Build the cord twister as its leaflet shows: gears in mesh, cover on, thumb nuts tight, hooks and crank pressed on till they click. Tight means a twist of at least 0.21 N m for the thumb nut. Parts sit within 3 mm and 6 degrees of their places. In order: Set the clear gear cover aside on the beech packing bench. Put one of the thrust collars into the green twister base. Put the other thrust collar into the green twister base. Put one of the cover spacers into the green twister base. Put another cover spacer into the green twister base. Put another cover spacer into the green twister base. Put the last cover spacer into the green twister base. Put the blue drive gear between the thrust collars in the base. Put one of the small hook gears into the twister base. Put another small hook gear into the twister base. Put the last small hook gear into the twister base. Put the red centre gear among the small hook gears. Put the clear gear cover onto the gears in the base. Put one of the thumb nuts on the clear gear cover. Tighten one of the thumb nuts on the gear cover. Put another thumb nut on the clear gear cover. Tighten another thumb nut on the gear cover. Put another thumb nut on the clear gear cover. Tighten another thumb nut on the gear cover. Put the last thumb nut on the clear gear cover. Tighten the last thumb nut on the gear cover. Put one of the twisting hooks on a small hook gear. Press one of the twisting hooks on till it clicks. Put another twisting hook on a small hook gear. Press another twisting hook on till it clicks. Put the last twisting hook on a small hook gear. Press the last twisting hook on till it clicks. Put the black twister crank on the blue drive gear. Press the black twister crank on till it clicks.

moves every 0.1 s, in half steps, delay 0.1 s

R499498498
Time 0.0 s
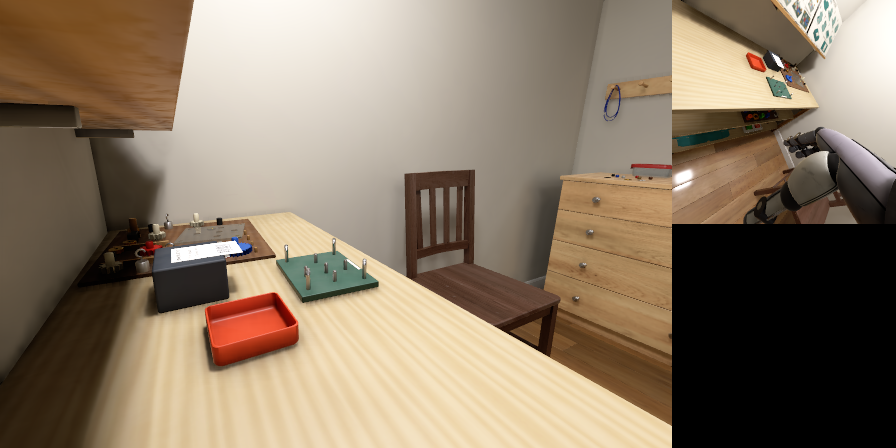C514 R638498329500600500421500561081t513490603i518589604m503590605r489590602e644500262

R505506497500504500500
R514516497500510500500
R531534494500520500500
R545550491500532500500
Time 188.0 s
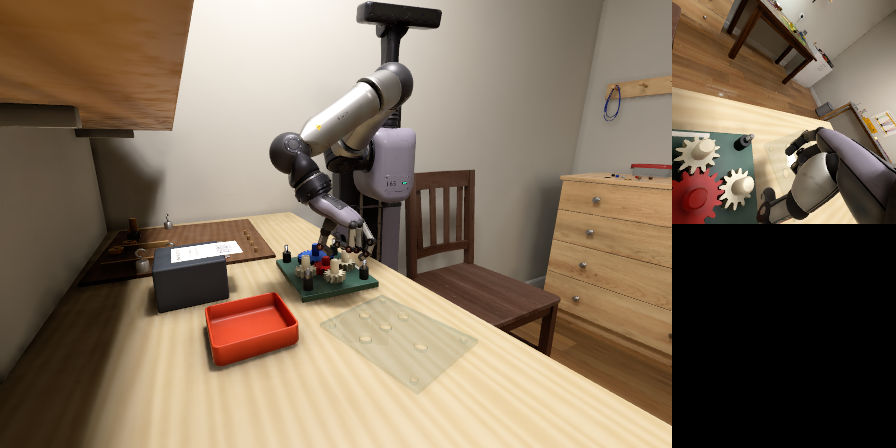C514 R506546377500600501589501455031t512509594i513569594m506537562r492534555e531468430

R577526378497546499500t500501498i500499498m500500501r500499500
R572524386497544499500t500501499i500499499m500500501
R564522399497540499500t500503499i500497499m500500499r500500499
R546524429497530499500t501506499i501494499m500500497r500500497
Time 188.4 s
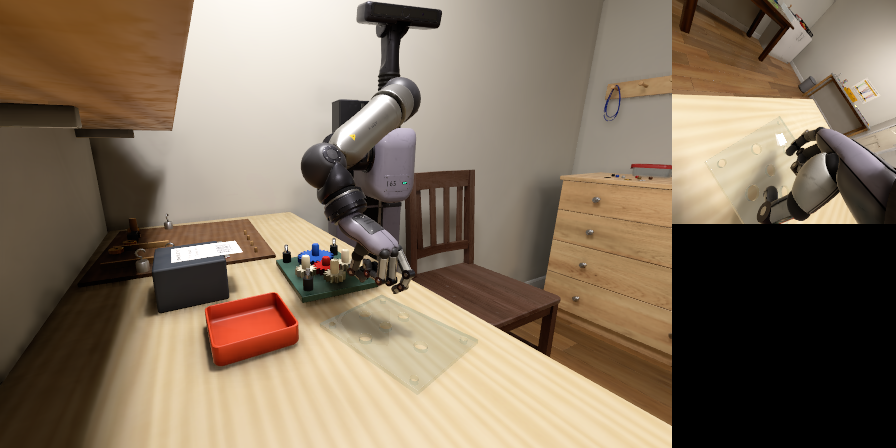C514 R518550357500600501575501434030t513510592i513569593m506537562r492533555e534476427

R527524458497518499500
R512518480t500497499i500502498m500500502r500500502
R504510491
hold
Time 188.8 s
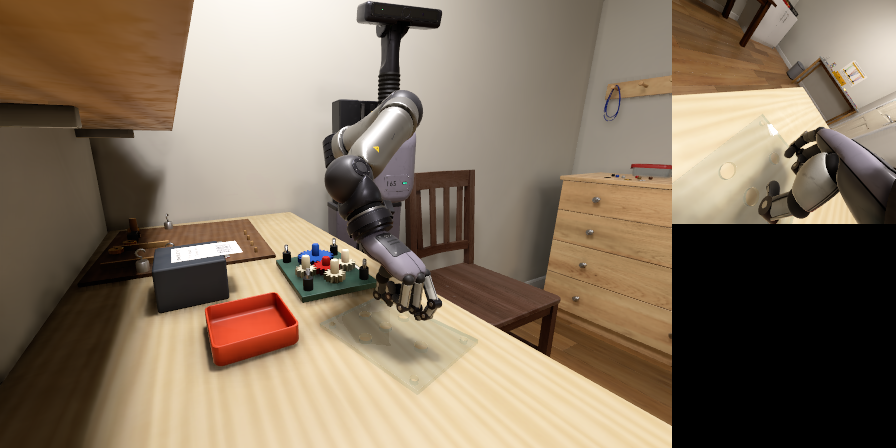C514 R523554347500600500566500425023t513515591i513564592m506537560r492533553e534482425

hold
hold
hold
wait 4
R499510503
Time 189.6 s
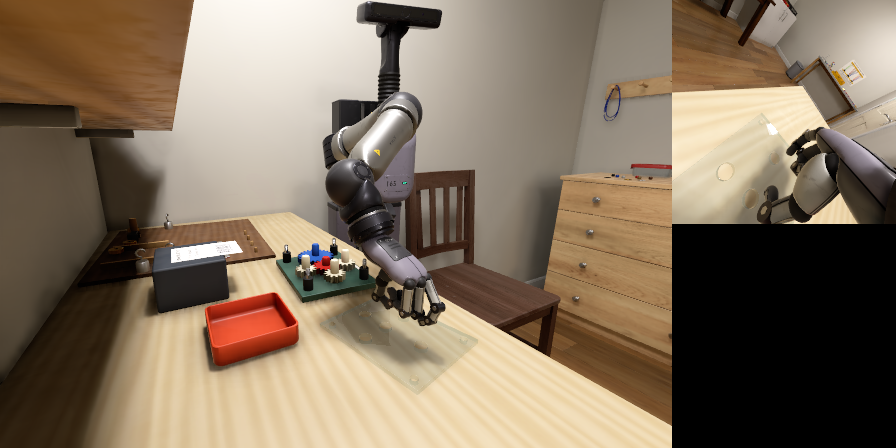C514 R523555347500600500565500424029t513510591i513568591m506537563r492534556e534482425

R501524502
R501534502
R503536501
R502534504
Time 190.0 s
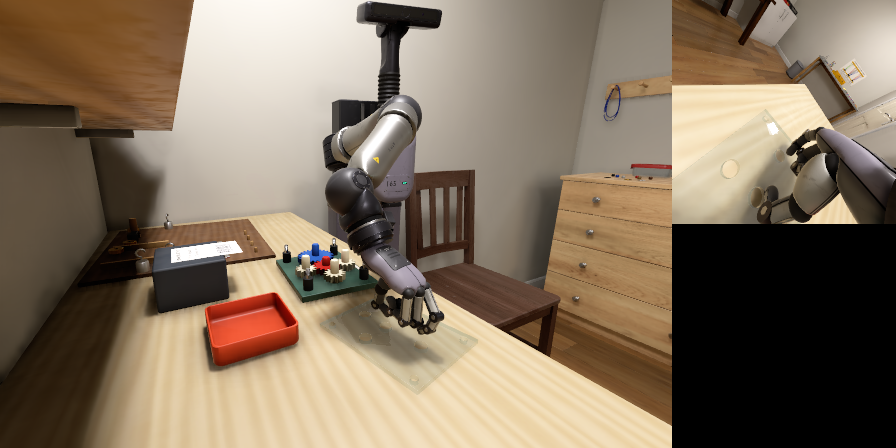C514 R523559347500600500565500424029t513510591i513568591m506537563r492534556e534484424

R502528504500500500500
R501526502
R501522502
R499518503
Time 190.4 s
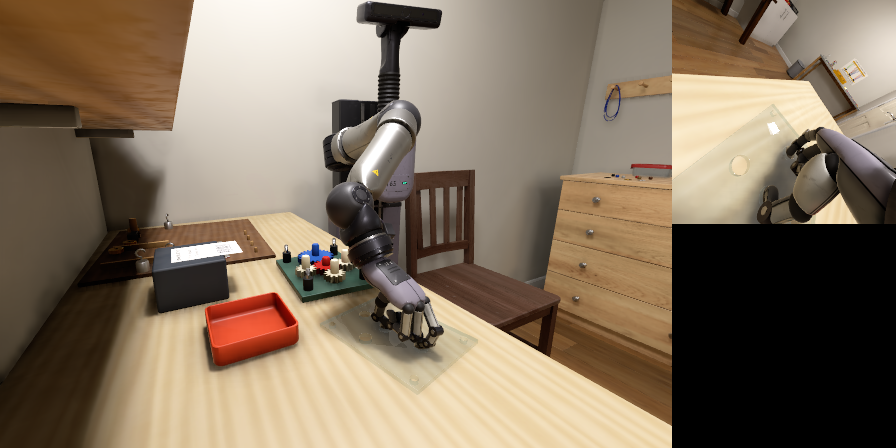C514 R524563347500600500565500424029t513510591i513568591m506537563r492534556e533487423

R499518503t501503500i501496500
Rt501505500i500495500
Rt501505500
Ri500500501
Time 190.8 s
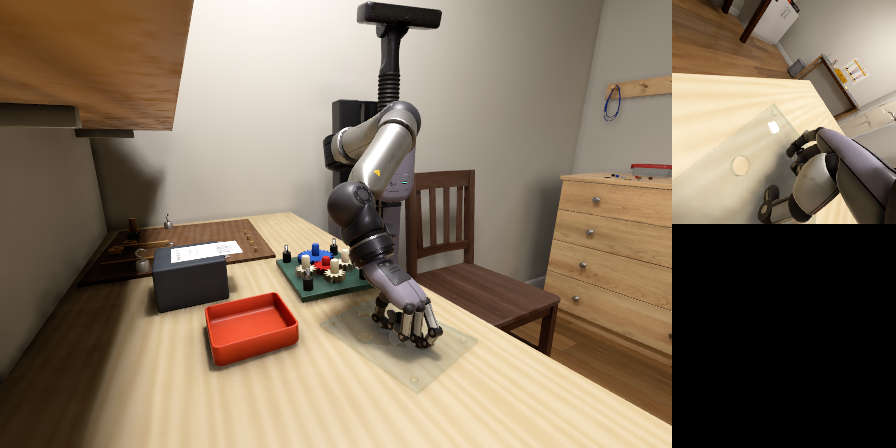C514 R524563347499600500565501424026t512512590i513565591m506537563r492534556e533487423

Rt501502500
Rt501506499i501494498m500500498r500500499
Rt501511498i502487496m500500497r500500497
Rt502515497i503484494
Rm500500497r500500497
Ri502484495
Rt501515497m500500497r500500498
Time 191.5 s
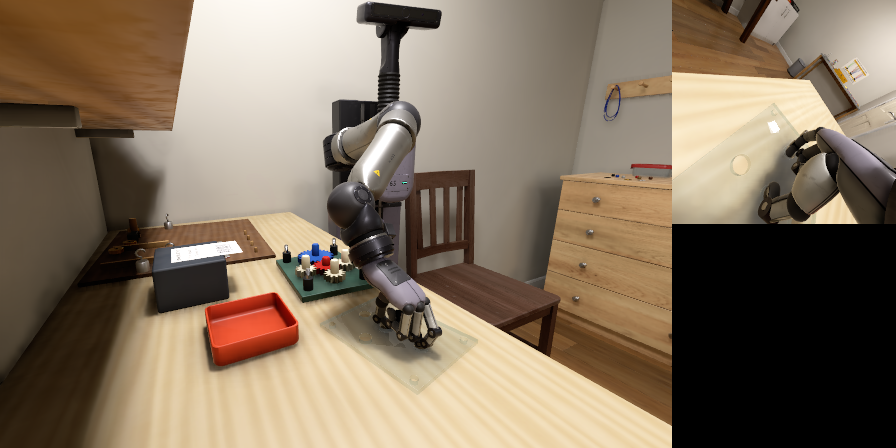C514 R523563347499600500565501424023t513514590i514564591m506537559r492534552e533487423

Rr500500498
hold
Rm500500497r500500498
hold
R500514500
R500510500m500501498r500501499
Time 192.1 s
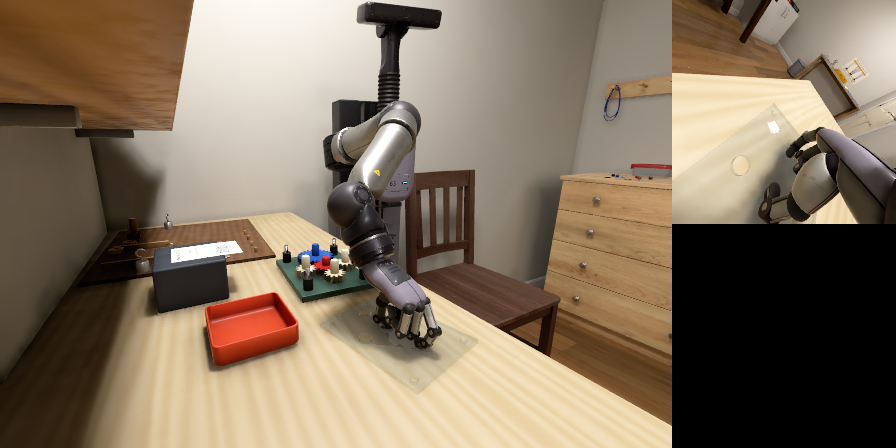C514 R524563347499600500565501424023t512514590i513564591m506537555r492534549e533487423

R500504500
R500498500
R500494500r500501499
R501490502
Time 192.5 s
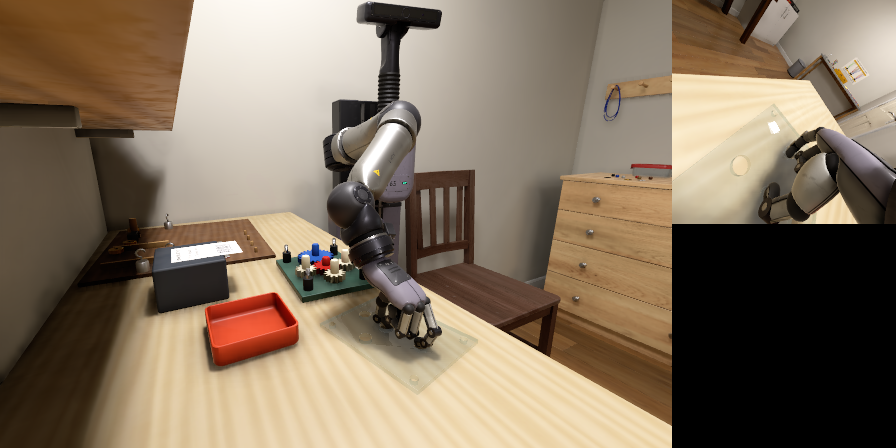C514 R524563347499600500565501424024t513514591i513564591m506538553r492535548e533487423

R501486502
R501482502
R501472502
R501462502
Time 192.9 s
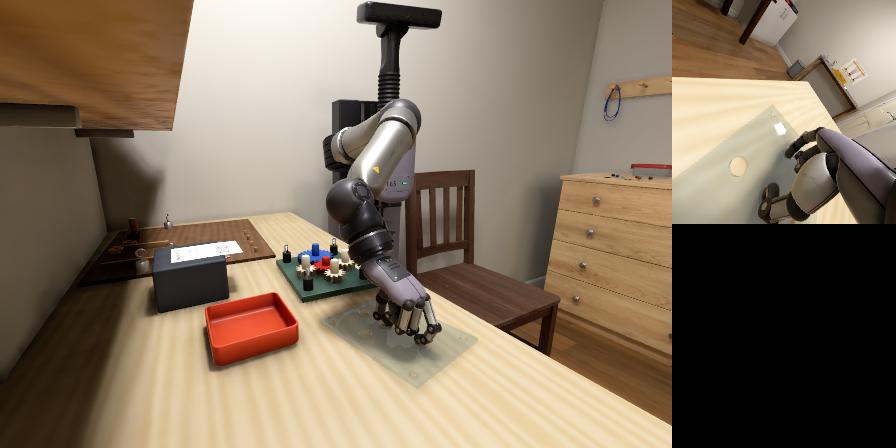C514 R524561347500600500565500424024t513514591i513563592m506538553r492535547e533486424

R501454502
R502450504
R500454504
R500460504
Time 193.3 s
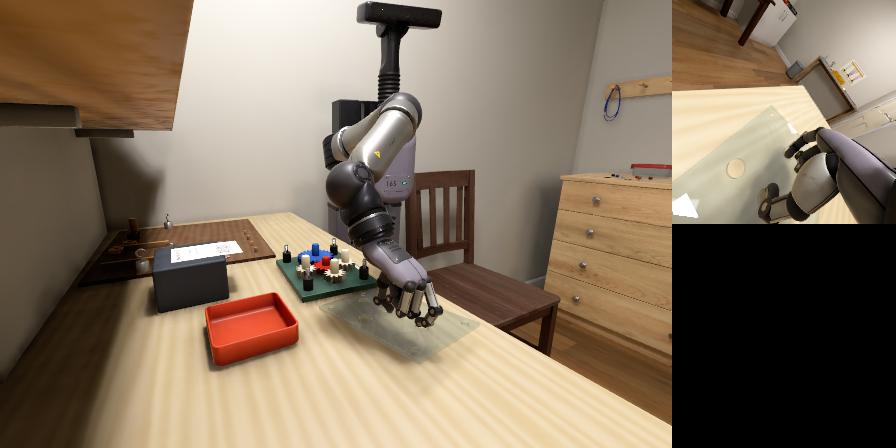C514 R524555347500600500565500424024t513514592i514562592m506538553r492535547e534483425

R500472504
R501482502t501516494r500501499
hold
hold
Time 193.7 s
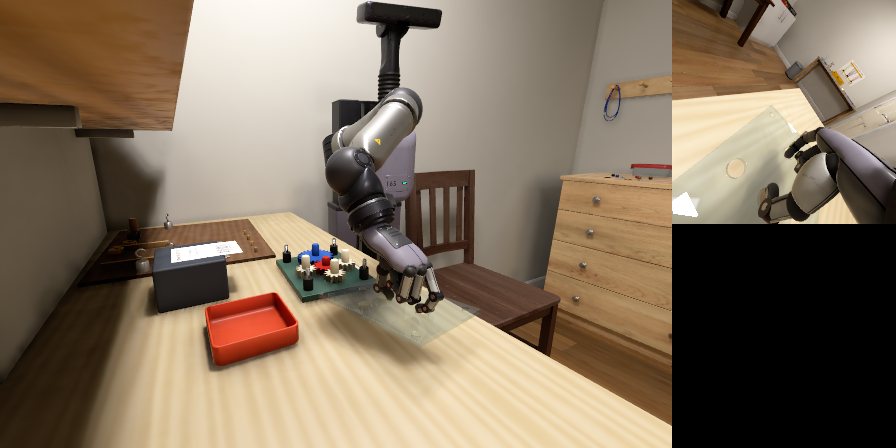C514 R524550347500600500565500424024t513514592i513563592m506538553r492536547e534480426

R501498502
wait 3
R501486502504500500500
R501476502508500498500
R497462504512496498500
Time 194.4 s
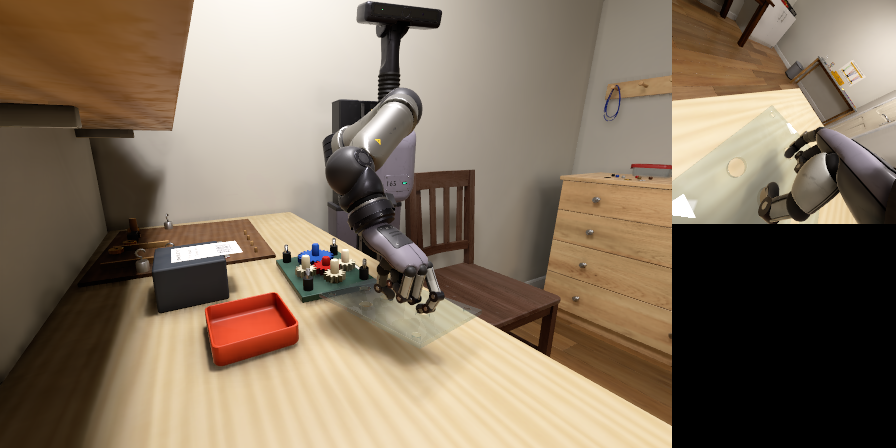C514 R524550347500600501565500424024t513514592i513563592m506538553r492536546e534480426

R497456506514490497500
R493460513512484498500
R491468516511478499500
R489480522506472499500
